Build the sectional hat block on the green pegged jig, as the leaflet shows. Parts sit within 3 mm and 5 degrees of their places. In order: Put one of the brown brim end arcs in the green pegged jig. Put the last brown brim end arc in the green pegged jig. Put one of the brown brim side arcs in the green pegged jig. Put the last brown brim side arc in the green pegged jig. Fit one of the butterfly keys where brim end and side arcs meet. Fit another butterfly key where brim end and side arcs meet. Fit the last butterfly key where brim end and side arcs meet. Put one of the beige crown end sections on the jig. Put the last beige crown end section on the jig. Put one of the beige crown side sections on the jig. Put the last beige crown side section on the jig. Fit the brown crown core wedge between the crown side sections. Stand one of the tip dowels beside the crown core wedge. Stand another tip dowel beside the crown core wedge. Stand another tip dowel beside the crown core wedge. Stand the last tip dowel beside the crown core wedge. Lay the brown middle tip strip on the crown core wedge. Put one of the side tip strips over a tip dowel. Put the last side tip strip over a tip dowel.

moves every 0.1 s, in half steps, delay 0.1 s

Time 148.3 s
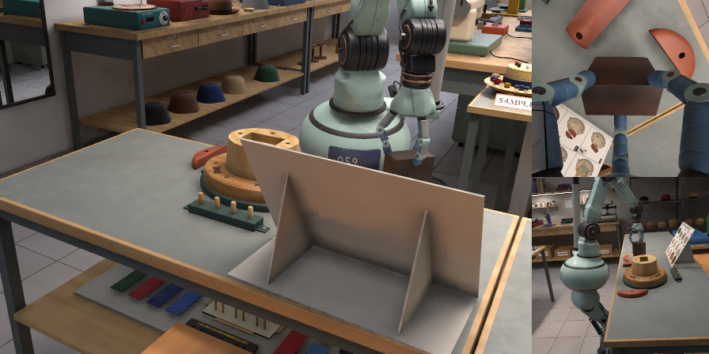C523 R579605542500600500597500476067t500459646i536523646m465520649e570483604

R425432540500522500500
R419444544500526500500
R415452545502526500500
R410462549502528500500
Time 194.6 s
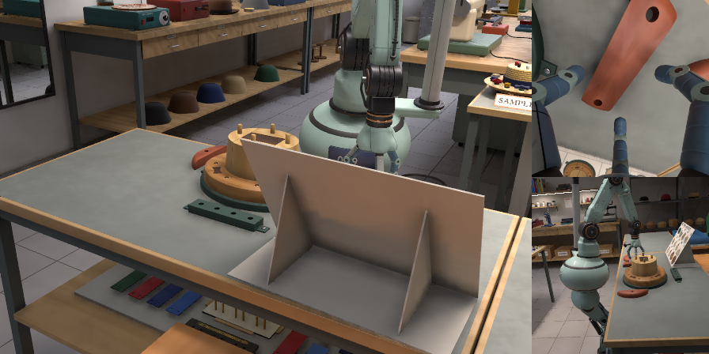C523 R566635556500600500586500450088t500448646i545526646m455526646e566492587

R498542500
R500534500
R500522500
R500510500
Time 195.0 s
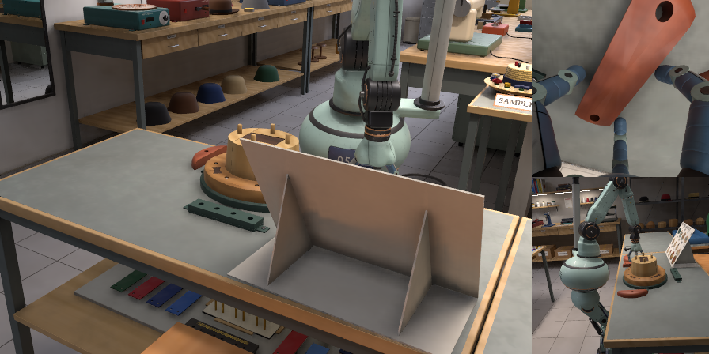C523 R566643556500600500586500450088t500448646i545526646m455526646e566497580

hold
hold
Rt500511500i492496500m508496500
Rt500519500
Rm507496500
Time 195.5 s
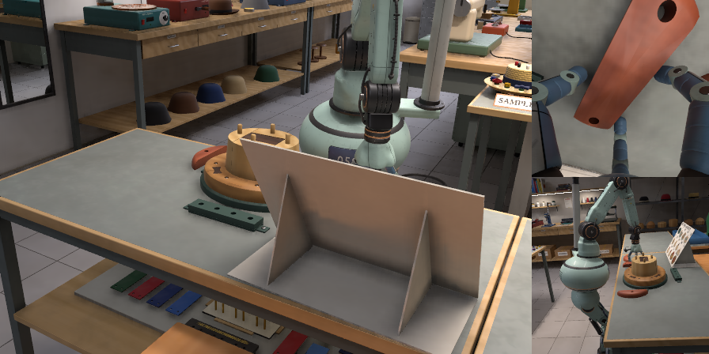C523 R566643556500600500586500450075t500457647i540523646m460523646e566497580

Rt500512500
Rt500515498i497496500m504496500
Rt500519497i496494500m506493500
Rt500521495i494490500m507489499
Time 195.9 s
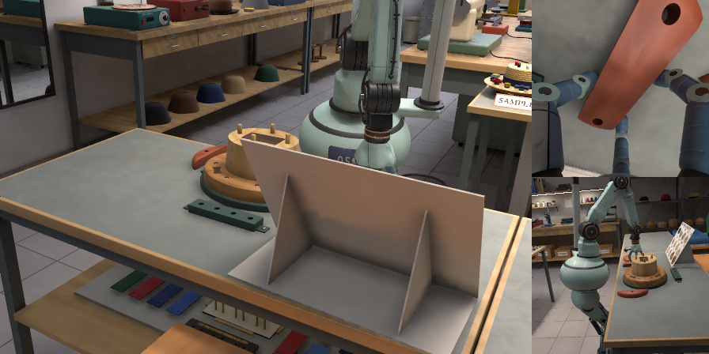C523 R566643556500600500587500450070t500464648i539525647m461526647e566497580

Rt500522494i493486500m508485499
Rt500523492i492483499m508481498
Ri491481497m509480497
R500502500
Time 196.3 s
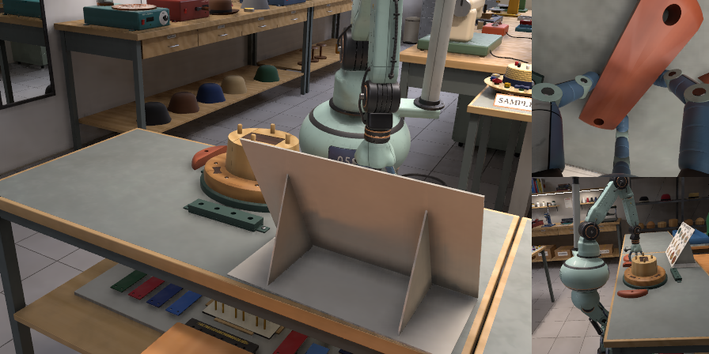C523 R566643556500600500587500450069t500464648i538525648m462525647e566497580

hold
R500500500
R500490500
R498476500500502500500
R492456499500504500500
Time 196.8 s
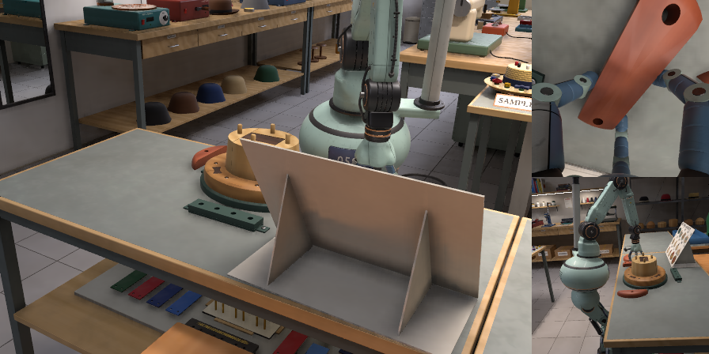C523 R566640556500600500586500449069t500463648i538524648m461524647e566495582

R484440498500508500500
R466428494500518500500
R451424491502526500500
R439430489502532500500
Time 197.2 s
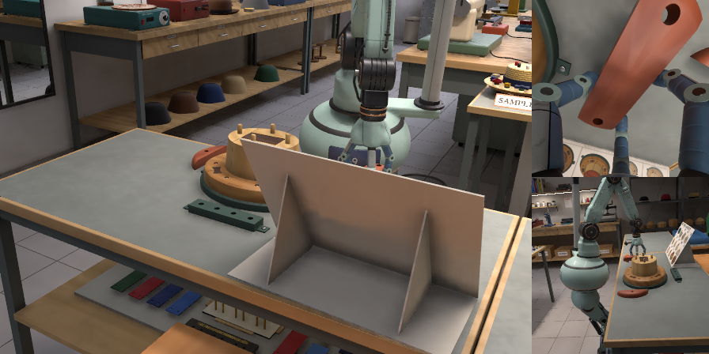C523 R559626555500600500579500439069t500463648i538524648m461524647e563487595

R435438491500536500500
R434446495500536502500
R436450497502536502500
R436456501502536500500
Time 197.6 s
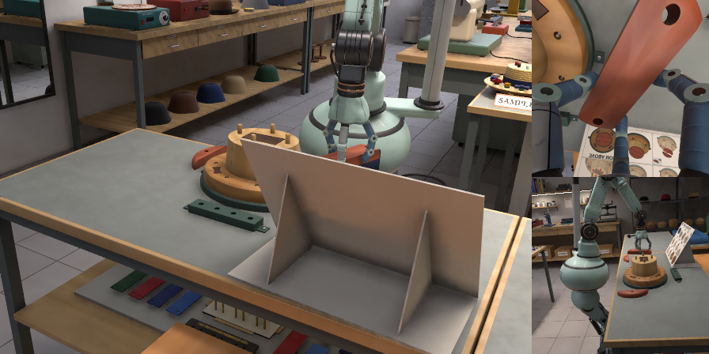C523 R545613553500600500560500420069t500463648i538524648m461524647e560483604

R437460505500536500500
R439464509500536502500
R440466514502536502500
R440468516502536500500
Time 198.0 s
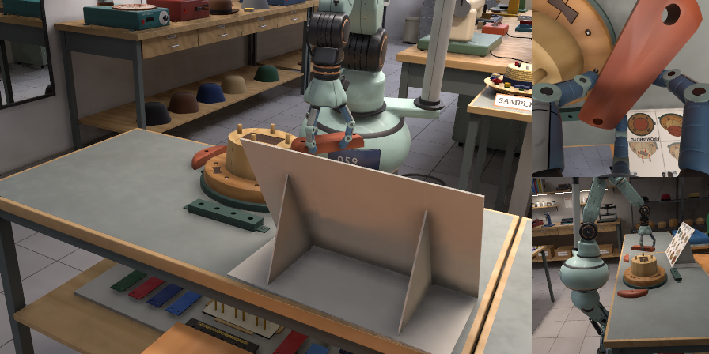C523 R533606555500600500539500408069t500463648i538524648m461524647e559481608

R442472518500536500500
R443474522500536502500
R443474526502536502500
R444478530502538500500
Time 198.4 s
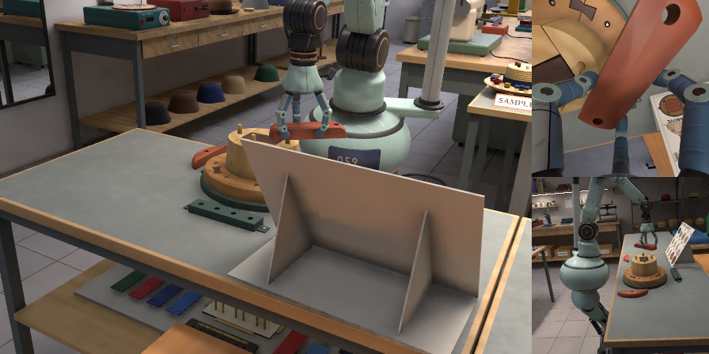C523 R519599560500600500509500400069t500463648i538524648m461524647e556480613

R446482532500538500500
R448484537500536500500
R450486539502536500500
R451490543502536502500
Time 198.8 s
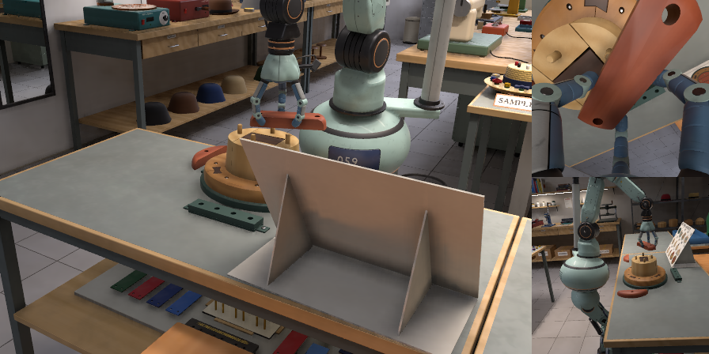C523 R507596568501600500480500402069t500463648i538524648m461524647e555480616

R453496547502536502500
R454506549502536500500
R456518550500534500500
R468530535500524500500
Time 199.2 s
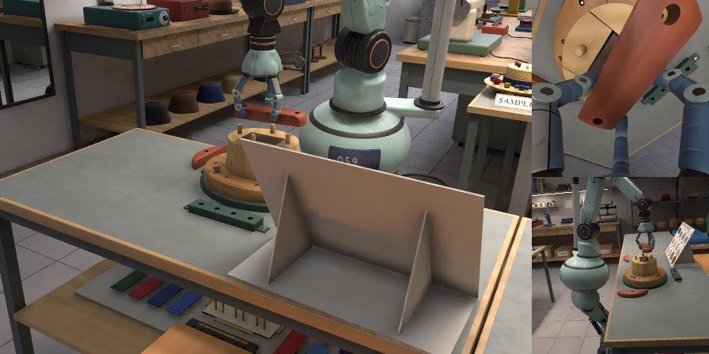C523 R497597579501600500455500411069t500463648i538524648m461524647e552480617

R484532518502514502500
R495520508
hold
R500500502500500500500
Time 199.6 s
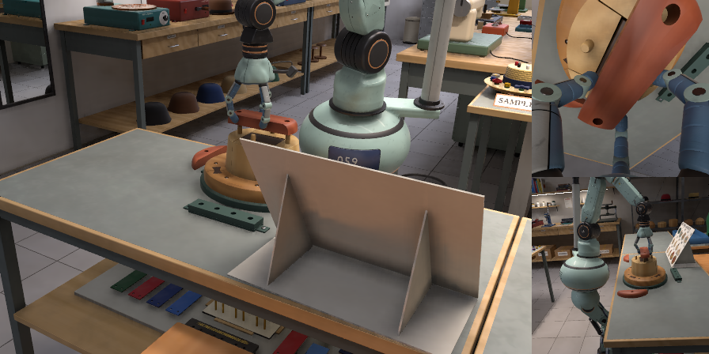C523 R495602581500600500449500414069t500463648i538524648m461524647e549481616

hold
hold
R502500500
R504500502502500498500
R504502504
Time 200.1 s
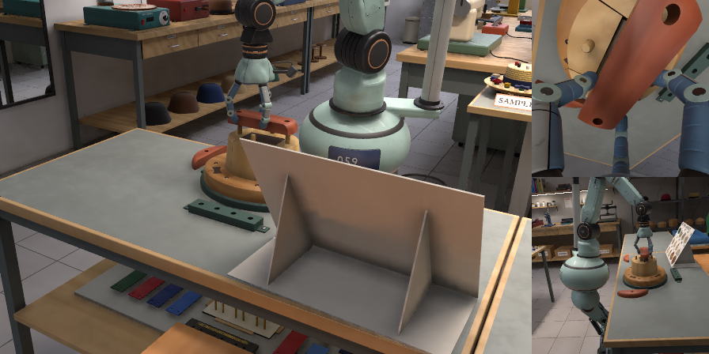C523 R495602582500600501449501414069t500463648i538524648m461524647e549481616

R502506502504500498500
R502508502
R500508500
R500508500
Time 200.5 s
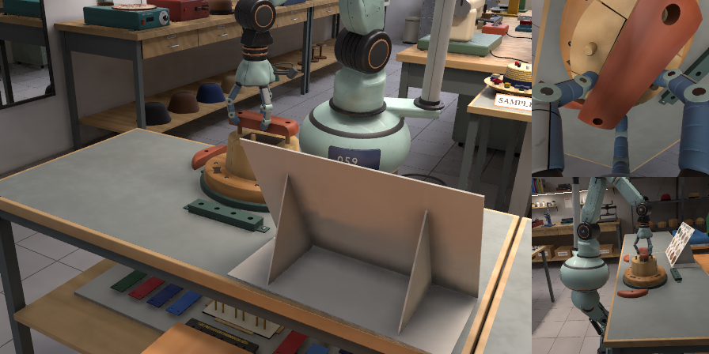C523 R496603582501600503449503414069t500463648i538524648m461524647e547481615

R500506500
R500506500
R500506500
R500506500
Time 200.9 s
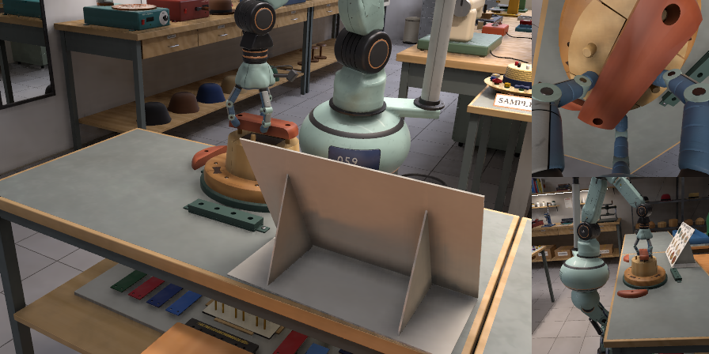C523 R496605582501600503449503414069t500463648i538524648m461524647e547482614

R500506500
R500508500
R500508500
R500508500
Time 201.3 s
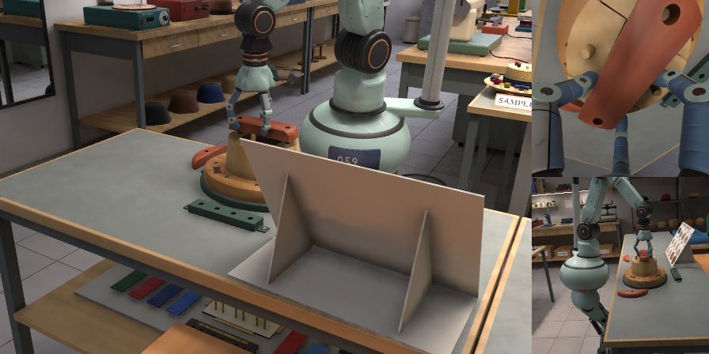C523 R496606582501600503449503414069t500463648i538524648m461524647e546482613

R500510500
R500510500
R500510500
R500510500
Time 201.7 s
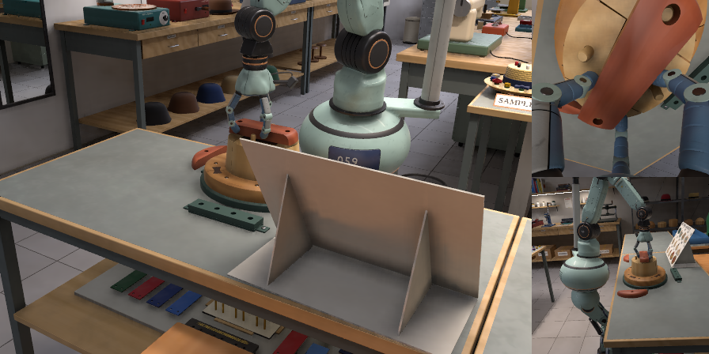C523 R496609582501600503449503414069t500463648i538524647m461524647e544483612

R500508500
R500504500
hold
hold
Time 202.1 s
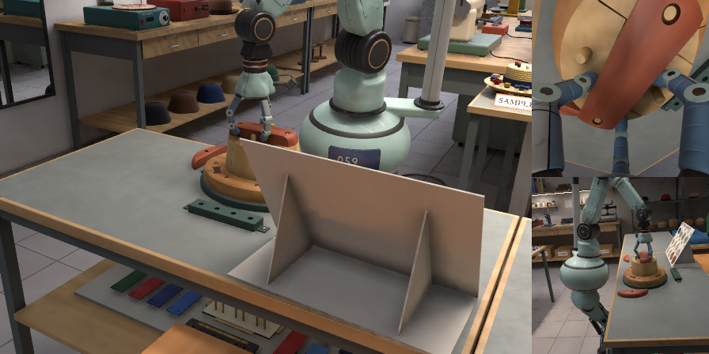C523 R496610582501600503449503414068t500463648i538524647m461524647e544483612

R500504500t500502500i500499500m501499500
Rt500501500i500500501m500500501
Rt500498500i502501500m498501500
R500498500t500497500i504501500m496501500
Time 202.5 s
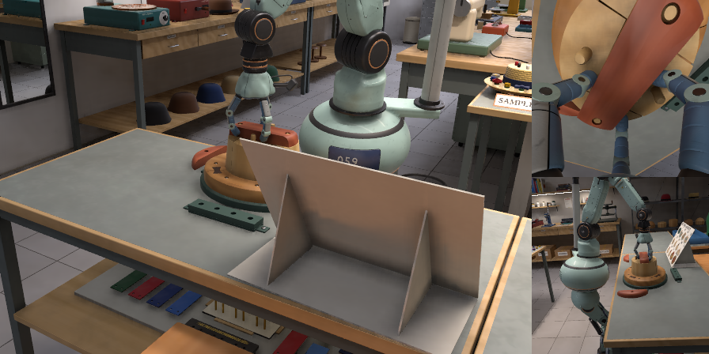C523 R496610582501600503449503414071t500461648i538525648m461525648e544483612

R500486500t500486498i510504499m490504499
R500474500t500483498i513505499m487505499
R500460502t500489498i508503499m492503499
R500456502t500498500i500499500m500499500
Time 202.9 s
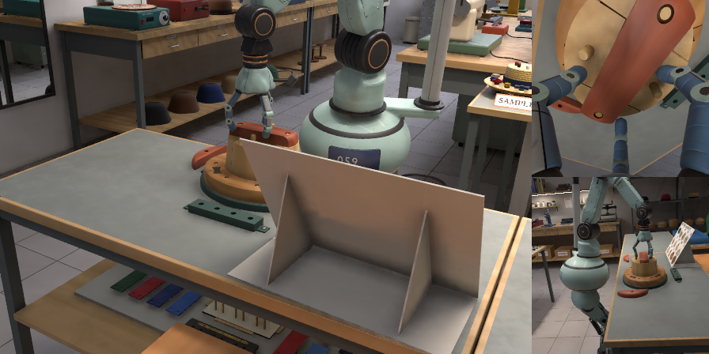C523 R496605582501600503449503414097t500445646i549529647m450529647e547482614

R500470500t500502500i496497500m505497500
hold
Rt500501500
R500500500m501499500
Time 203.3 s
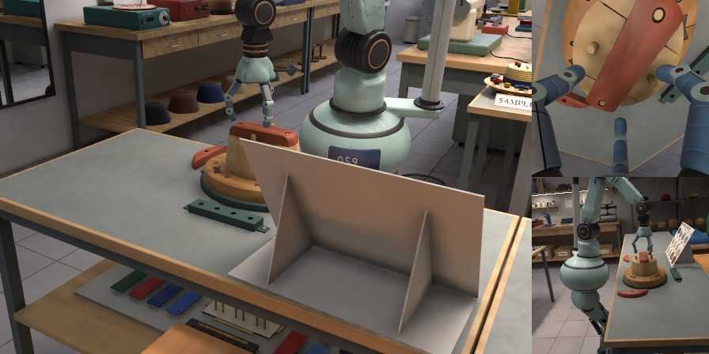C523 R496601582501600503449503414089t500447647i546527647m454527647e549481616

R502498500t500503500i498498500m502498500
R512488497t500506500i491495499m509495499
R527478493t500502500i498499500m502499500
R560478484498498500500
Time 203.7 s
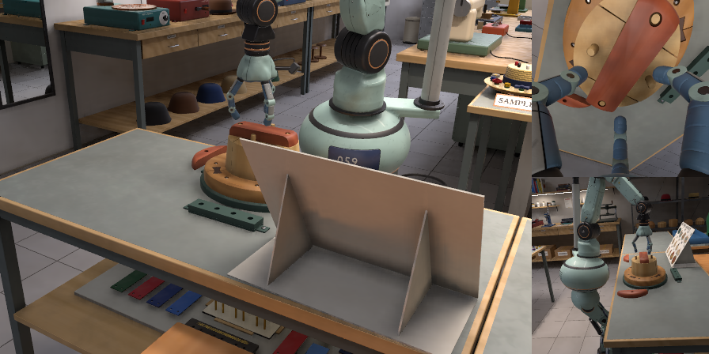C523 R498599581501600503449503414079t500451647i540523646m460523646e552480617

R593484476496498502500
R614496472
R624506471496500502500
R624514469
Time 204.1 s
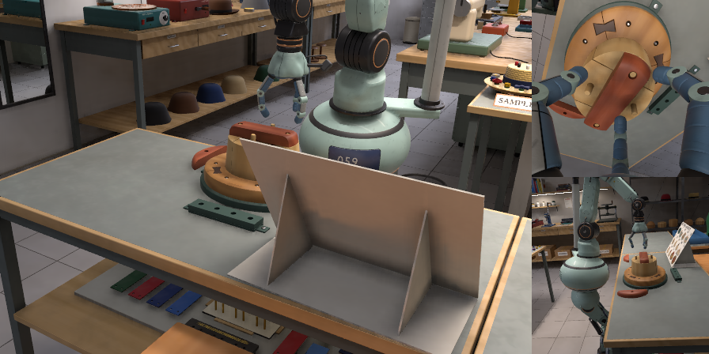C523 R521598576499600500450500413083t500450647i543525647m457525647e563477624

R624518469496500500500
R624522469496500500500
R626524469496498500500
R626528469496498500500
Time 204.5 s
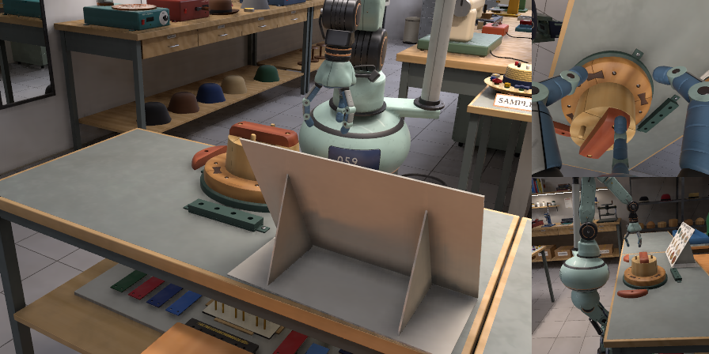C523 R548602569497600498451497413083t500450647i543525647m457525647e566476627

R624532469494500499500
R622534469
R624538469496500498500
R622542469496498500500
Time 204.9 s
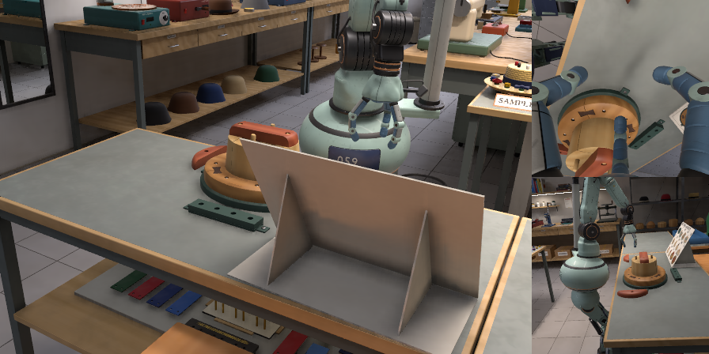C523 R571608563496600496451494413083t500450647i543525647m457525647e568477621

R622546471496498500500
R618550473494500499500
R611556474
R601564475496498498500
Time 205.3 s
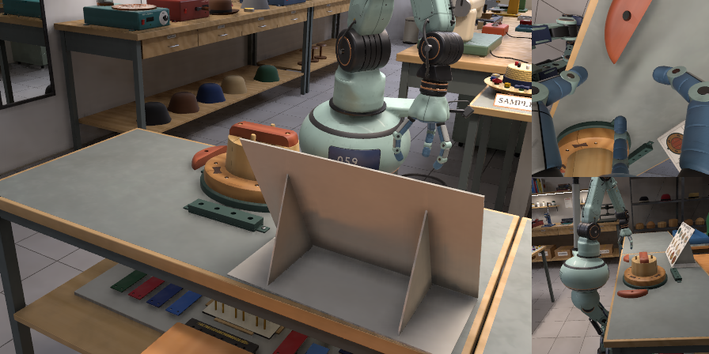C523 R599620556494600493451491413083t500450647i543525647m457525647e580484601

R587568477496498498500
R556558486
R527544493
R510526499
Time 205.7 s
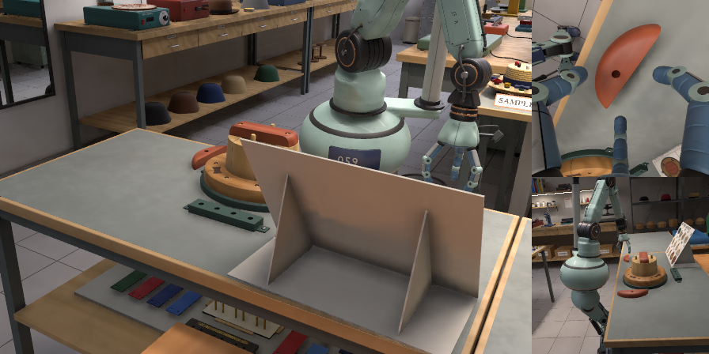C523 R612632552495599491452490413083t500450647i543525647m457525647e591493590

R502510500498500500500
hold
hold
R494510497
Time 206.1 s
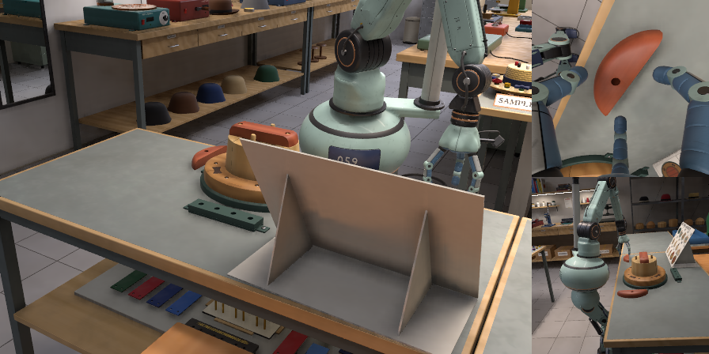C523 R612633552495599491452489413083t500450647i543525647m457525647e591494590

R490522497
R492536497
R494544495
R498536496
